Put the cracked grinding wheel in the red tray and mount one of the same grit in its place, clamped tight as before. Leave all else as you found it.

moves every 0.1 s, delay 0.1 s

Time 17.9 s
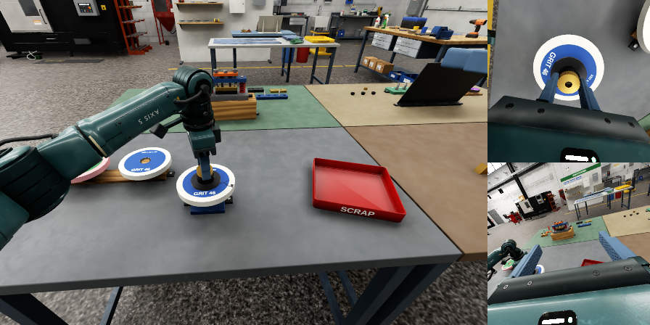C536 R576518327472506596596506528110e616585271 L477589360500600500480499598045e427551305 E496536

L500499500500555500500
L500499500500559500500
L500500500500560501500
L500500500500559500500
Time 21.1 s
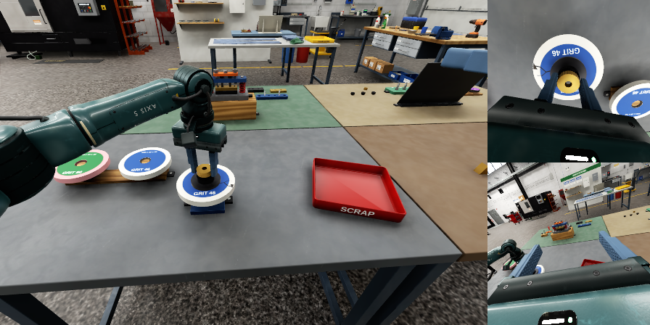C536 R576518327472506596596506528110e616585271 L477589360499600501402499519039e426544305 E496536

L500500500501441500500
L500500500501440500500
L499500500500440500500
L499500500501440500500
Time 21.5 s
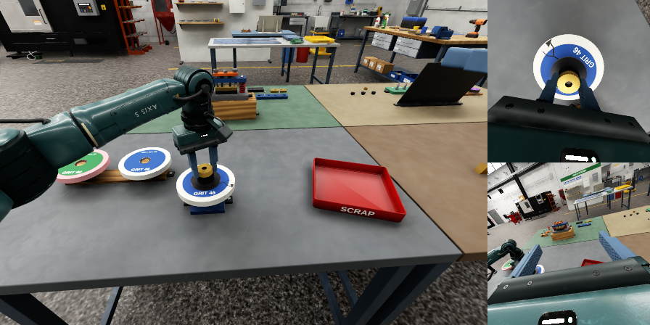C536 R576517327472506596596506528110e616585271 L477589360499600501421500438038e426545305 E496536

L499500500501440500500
L499500500501440500500
L499500500501441500500
L499500500501440500500
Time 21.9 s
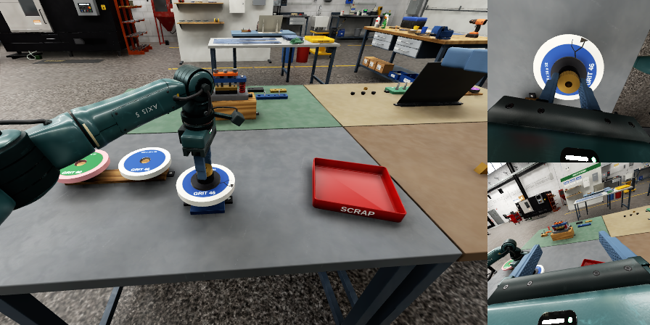C536 R576517327472506596596506528110e616584271 L477589360499600500499500400038e426545305 E496536

L499500499501440500500
L499500499501440501500e499505499
L499500499501440501500
L499500499501440501500
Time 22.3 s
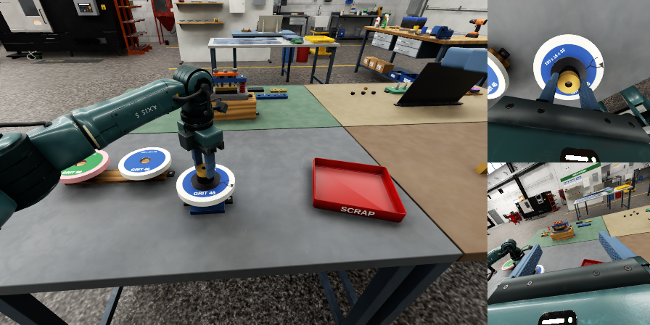C536 R576517327472506596596506528110e616585271 L477589360500600500578500437038e426547305 E496536

L499500499500440501500
L499500499500441501500
L499500499500440501500
L500500499500440501500
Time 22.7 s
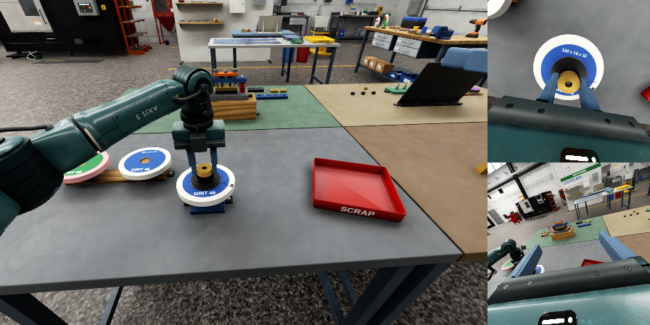C536 R576517327472506596596506528110e616585271 L477589360500600501598500521038e426548305 E496536

L500500499500440501500
L500500499500440501500
L500500499500440501500
L500500499500442500500e502507500
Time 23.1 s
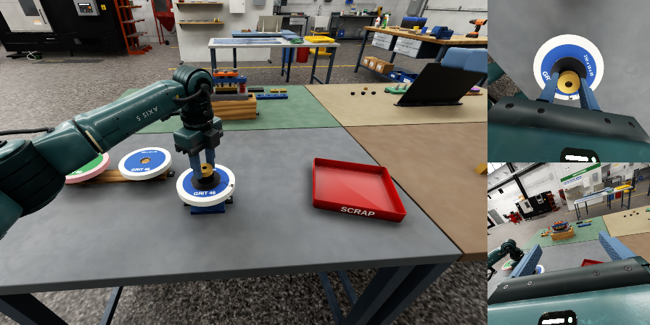C536 R576517327472506596596506528110e616585271 L477589360500600501544499590038e427549305 E496536

L500500499500449500500
L500500499500460500500
L500500500500477500500
L500500500500492500500
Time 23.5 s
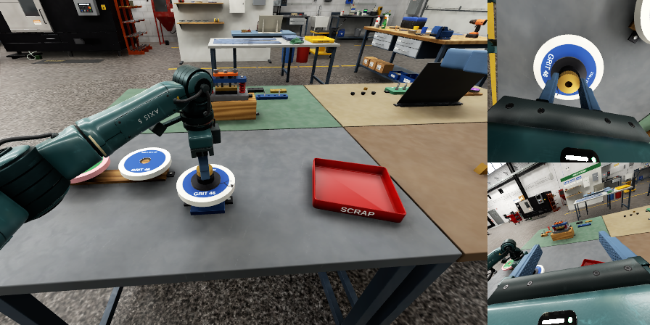C536 R576518327472506596596506528110e616585271 L477589360500600501471499596038e427551305 E496536

hold
hold
L500500500500516500510
L500500500500534500509
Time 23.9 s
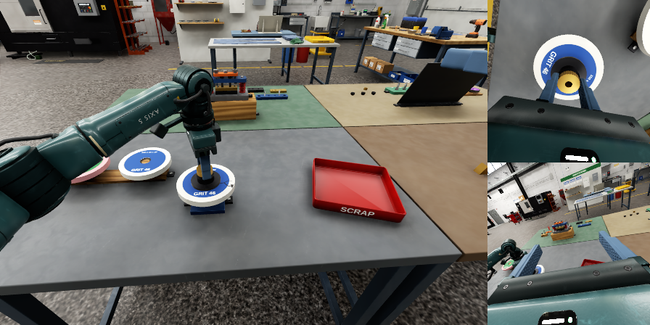C536 R576518327472506596596506528110e616585271 L477589360500600501464499593038e427551305 E496536

L500500500500547500500
L500500500500555500500
L500500500500559500500
L500500500500560500500
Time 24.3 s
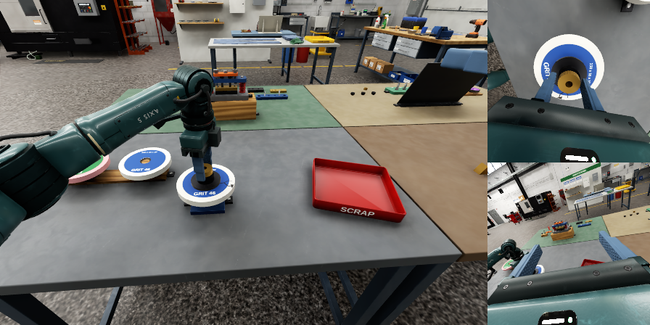C536 R576518327472506596596506528110e616585271 L477589360500600501528499596047e427550305 E496536

L500499500500560500500
L500500500500560500500
L500500500500559500500
L500500500500559500500
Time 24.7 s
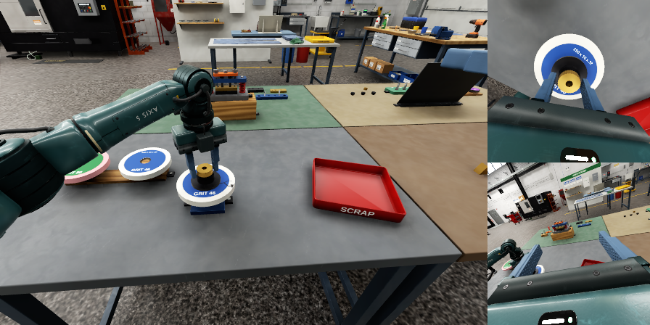C536 R576518327472506596596506528110e616585271 L477589360500600501596500527047e426548305 E496536

L500500500500560501500
L500500500500560501500
L500500500499559500500
L500500500499559500500
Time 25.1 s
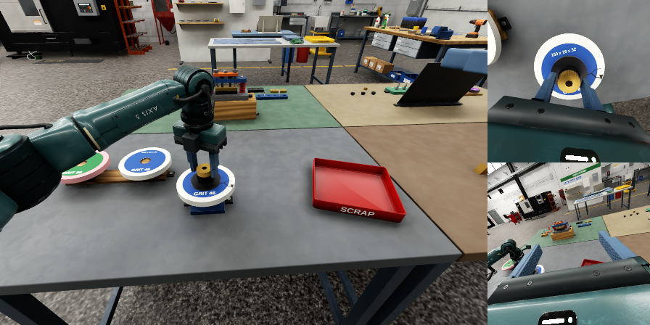C536 R576518327472506596596506528110e616585271 L477589360499600501587502451047e426547305 E496536

L500500500500560500500
L501500500500560500500
L500500500499560500500
L500500500499560500500
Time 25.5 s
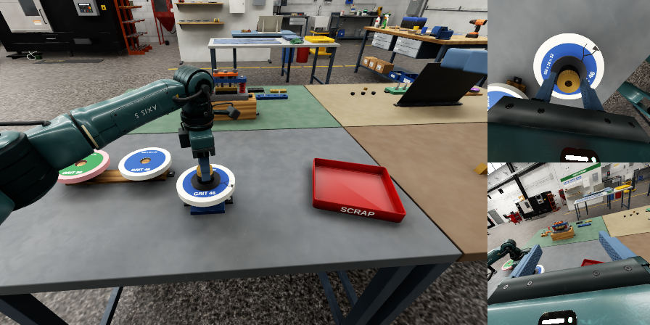C536 R576518327472506596596506528110e616585271 L477589360499600501517501401047e426546305 E496536

L500500500500559500500
L500500500500559500500
L500500500499560500500
L500500500499560500500
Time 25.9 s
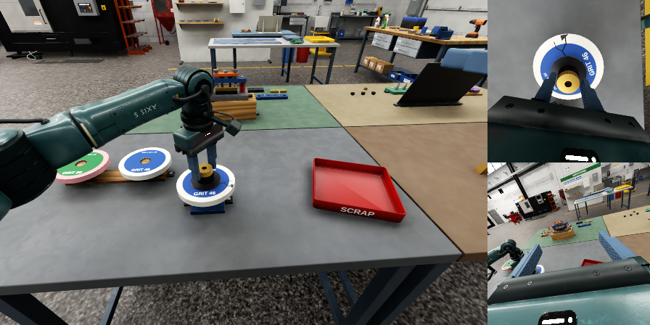C536 R576518327472506596596506528110e616585271 L477589360499600501434500425047e426545305 E496536

L500500500500560500500
L500499500500558500500
L500499500500551500500
L500500500500541500500
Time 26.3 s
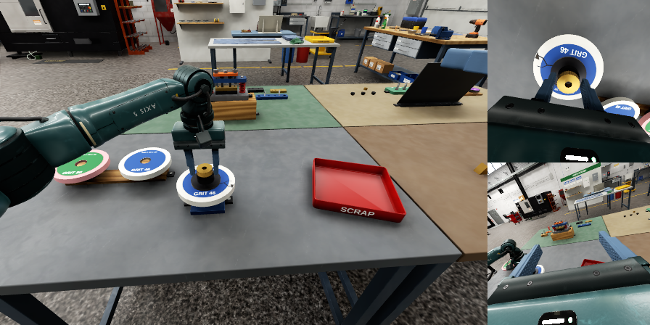C536 R576518327472506596596506528110e616585271 L477589360499600501400499504047e426544305 E496536

L500501500500524500500
hold
L500500500
hold
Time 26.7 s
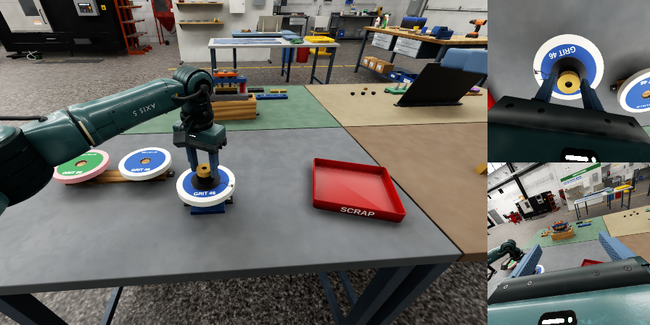C536 R576518327472506596596506528110e616585271 L477589360500600501409499542047e425544305 E496536

L500500500500497500460
L500500500500484500460
L500500500500468500460
L500500500500454500490e501505501
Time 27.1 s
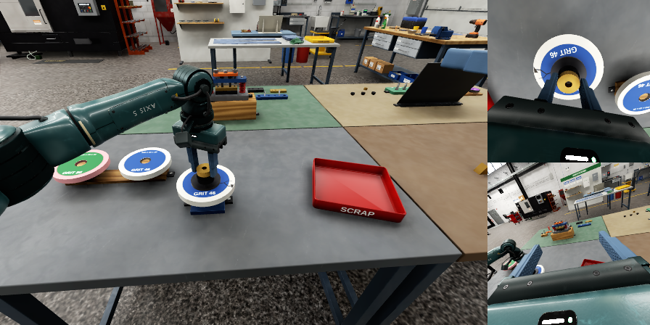C536 R576518327472506596596506528110e616585271 L477589360500600501405499533040e425544305 E496536

L500500500500445500490
L500500500500441500490
L500500500500440500500
L499500500500440500500
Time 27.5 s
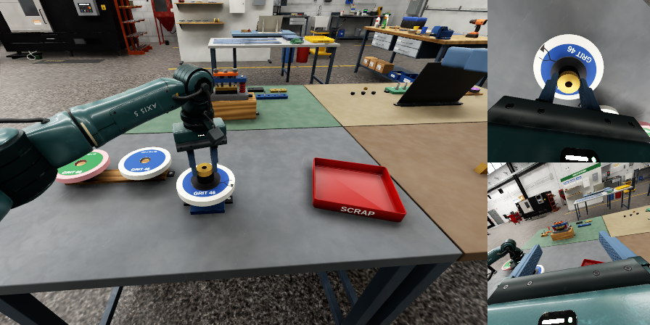C536 R576517327472506596596506528110e616584272 L477588360499600501410500457039e426545305 E496536

L499500500500440500500
L499500500501440500500
L499500500501440500500
L499500500501440500500
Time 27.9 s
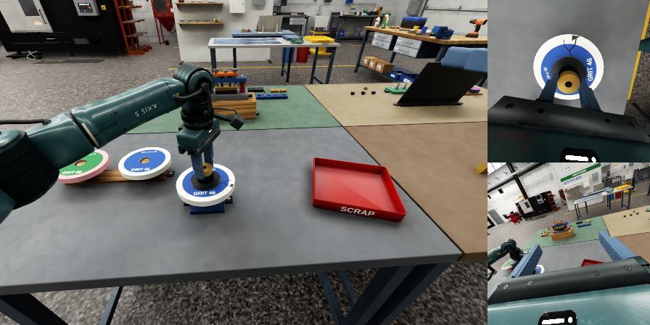C536 R576517327472506596596506528110e616584271 L477588360499600501477500403039e426545305 E496536

L499500500501440500500
L499500499501440500500
L499500499501440500500
L499500499501440501500
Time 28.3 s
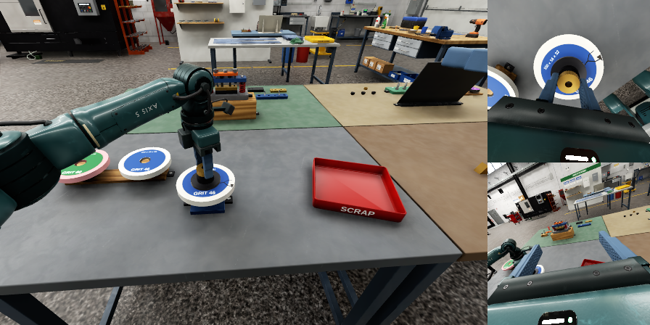C536 R576517327472506596596506528110e616584271 L477588360500600500561501421039e426546305 E496536

L499500499500440501500
L499500499500440501500
L499500499500440501500e502506500
L499500499500440501500
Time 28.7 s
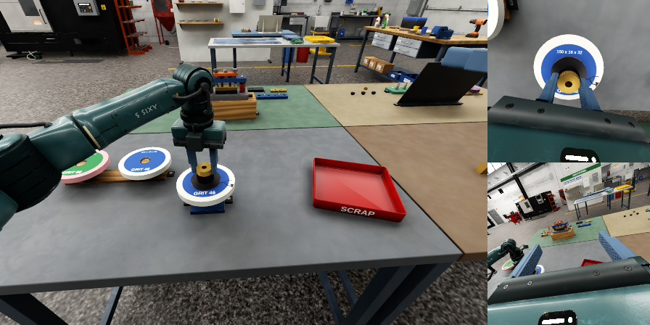C536 R576517327472506596596506528110e616584271 L477588360500600501600500499039e426547305 E496536

L500500499500441500500
L500500499500441500500
L500500499500440501500
L500500499500440501500
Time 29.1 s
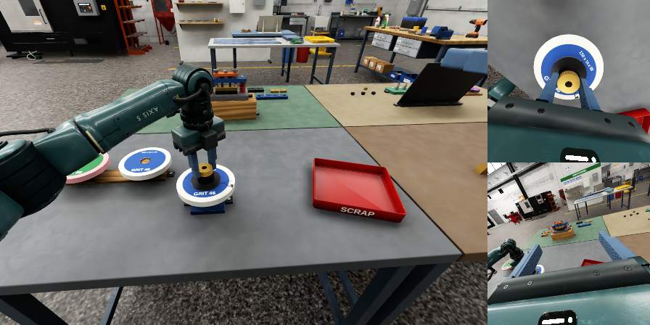C536 R576518327472506596596506528110e616585271 L477588360500600501564500577039e427549305 E496536

L500500499500442500500
L500500499500448500500
L500500499500459500500
L500500500500477500500
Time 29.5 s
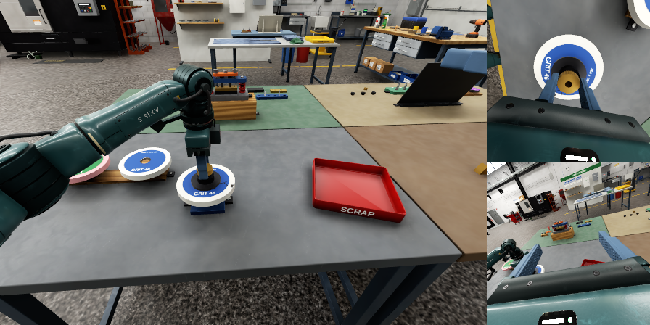C536 R576518327472506596596506528110e616585271 L477588360499600501484499599039e427550305 E496536

hold
hold
hold
L500500500500516500510
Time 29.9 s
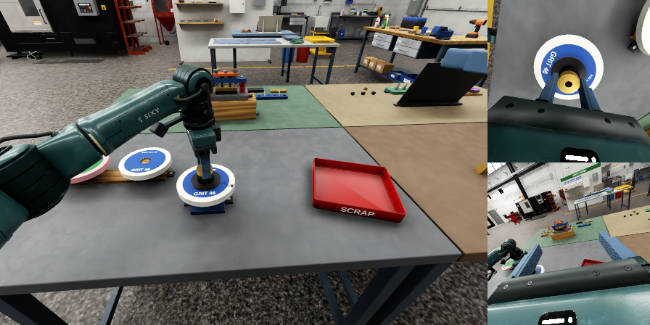C536 R576518327472506596596506528110e616585271 L477588360499600500464499593039e428551305 E496536

L500500500500533500508
L500500500500547500500
L500500500500555500500
L500500500500559500500
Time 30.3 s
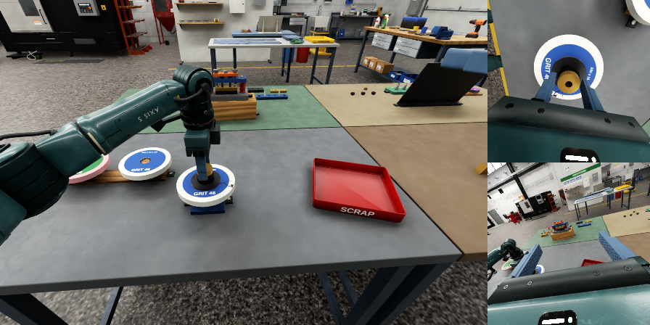C536 R576518327472506596596506528110e616585271 L477588360499600501507499600047e427550305 E496536

L500500500500560500500
L500500500500560500500
L500500500500559500500
L500499500500560500500
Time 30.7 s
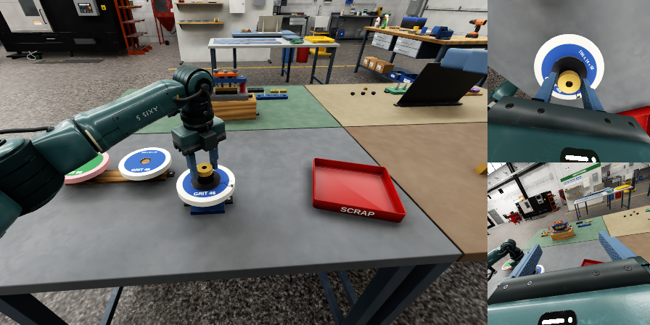C536 R576518327472506596596506528110e616585271 L477588360499600501582500558047e426548305 E496536

L500500500499560500500
L500500500499559501500
L500500500500559500500
L500500500500560500500
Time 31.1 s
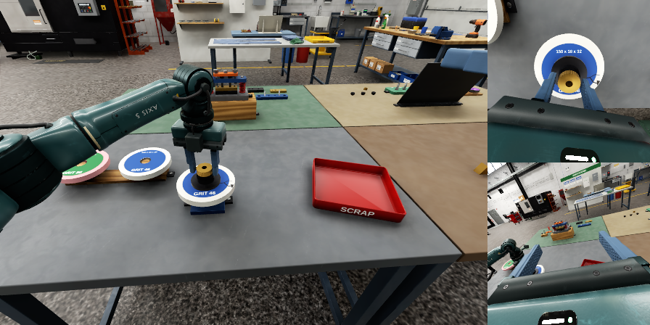C536 R576518327472506596596506528110e616585271 L477588360499600500596501473047e427547305 E496536

L500500500500560500500
L501500500500560500500
L500500500499560500500
L500500500499560500500
